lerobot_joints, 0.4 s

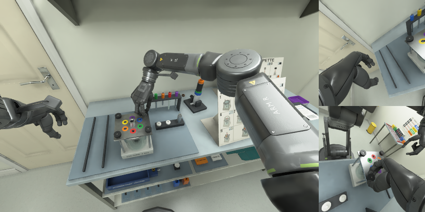R joints 103 14 -114 57 -32 85 79, 497 -47 994, -1 -1 -100, -70 71 0, 16, tips 13 32 124, 24 61 124, 6 65 125, -10 43 56, -22 42 50. L joints 131 65 -122 131 69 -70 74, 416 254 1055, 0 0 -100, -100 -8 0, 40, tips 15 -19 124, 24 -74 126, 6 -74 125, -10 -40 66, -21 -39 59. Torso joints 308. Base. Head -13 41. Camera 89 -17 1405, 71 -16 -68, -22 -98 1
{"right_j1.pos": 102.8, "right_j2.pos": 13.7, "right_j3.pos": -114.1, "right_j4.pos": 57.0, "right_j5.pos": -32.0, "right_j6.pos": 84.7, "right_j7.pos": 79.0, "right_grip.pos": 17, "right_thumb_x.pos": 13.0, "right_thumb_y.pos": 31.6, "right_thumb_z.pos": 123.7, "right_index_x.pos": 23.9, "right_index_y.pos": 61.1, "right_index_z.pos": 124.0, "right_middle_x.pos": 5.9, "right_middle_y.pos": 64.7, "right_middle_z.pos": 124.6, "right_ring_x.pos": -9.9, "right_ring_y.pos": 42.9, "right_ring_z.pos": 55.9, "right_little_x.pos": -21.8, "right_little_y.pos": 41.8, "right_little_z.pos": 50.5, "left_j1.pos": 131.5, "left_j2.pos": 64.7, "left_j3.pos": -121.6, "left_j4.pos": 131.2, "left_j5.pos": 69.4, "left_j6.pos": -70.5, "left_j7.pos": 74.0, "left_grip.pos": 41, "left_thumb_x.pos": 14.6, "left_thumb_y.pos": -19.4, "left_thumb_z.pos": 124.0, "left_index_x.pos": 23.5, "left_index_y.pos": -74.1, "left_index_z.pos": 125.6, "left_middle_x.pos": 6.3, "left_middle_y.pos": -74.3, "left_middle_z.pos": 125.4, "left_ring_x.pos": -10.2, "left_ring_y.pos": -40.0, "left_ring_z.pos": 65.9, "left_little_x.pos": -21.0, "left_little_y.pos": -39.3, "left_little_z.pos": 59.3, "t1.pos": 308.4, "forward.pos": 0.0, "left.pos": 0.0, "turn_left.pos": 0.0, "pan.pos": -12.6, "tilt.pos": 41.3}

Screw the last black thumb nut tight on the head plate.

{"right_j1.pos": 102.9, "right_j2.pos": 13.9, "right_j3.pos": -114.1, "right_j4.pos": 57.2, "right_j5.pos": -31.9, "right_j6.pos": 84.3, "right_j7.pos": 79.4, "right_grip.pos": 22, "right_thumb_x.pos": 12.2, "right_thumb_y.pos": 28.9, "right_thumb_z.pos": 124.0, "right_index_x.pos": 24.3, "right_index_y.pos": 63.9, "right_index_z.pos": 124.3, "right_middle_x.pos": 6.0, "right_middle_y.pos": 67.9, "right_middle_z.pos": 125.1, "right_ring_x.pos": -10.0, "right_ring_y.pos": 43.2, "right_ring_z.pos": 55.8, "right_little_x.pos": -21.4, "right_little_y.pos": 41.8, "right_little_z.pos": 50.4, "left_j1.pos": 131.5, "left_j2.pos": 64.7, "left_j3.pos": -121.6, "left_j4.pos": 131.1, "left_j5.pos": 69.4, "left_j6.pos": -70.4, "left_j7.pos": 74.0, "left_grip.pos": 41, "left_thumb_x.pos": 14.7, "left_thumb_y.pos": -19.1, "left_thumb_z.pos": 124.0, "left_index_x.pos": 23.5, "left_index_y.pos": -74.1, "left_index_z.pos": 125.6, "left_middle_x.pos": 6.3, "left_middle_y.pos": -74.3, "left_middle_z.pos": 125.3, "left_ring_x.pos": -10.3, "left_ring_y.pos": -40.4, "left_ring_z.pos": 65.5, "left_little_x.pos": -20.7, "left_little_y.pos": -39.4, "left_little_z.pos": 59.2, "t1.pos": 308.4, "forward.pos": 0.1, "left.pos": 0.1, "turn_left.pos": 0.0, "pan.pos": -12.5, "tilt.pos": 41.3}
